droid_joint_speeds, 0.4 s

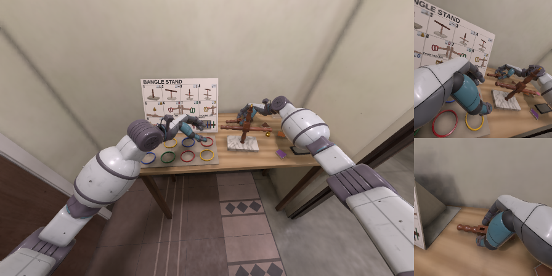R joints 84 29 -43 58 85 -54 8, 963 -158 22, -12 63 -77, 98 18 -1, 22, tips 21 29 153, 23 88 154, 9 54 93. L joints 50 36 -23 125 41 -59 75, 692 60 141, 15 -81 -57, -98 -18 0, 67, tips 22 -14 153, 30 -102 155, 6 -102 155. Torso joints 400. Base. Camera 230 6 554, 72 5 -70, 7 -100 0

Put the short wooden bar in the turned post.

[0.00, 0.00, 0.00, 0.00, 0.00, 0.00, 0.00, 1.00, 0.000, 0.028, 0.000, 0.003, -0.032, 0.000, 0.000, 0.000, 0.000, 0.00, 0.00, 0.00, 0.00, 0.00, 0.00, 0.00, 0.43, 0.000, 0.000, 0.000, 0.000, 0.000, 0.000, 0.000, 0.000, 0.000, 0.000, 0.000, 0.000, 0.000]
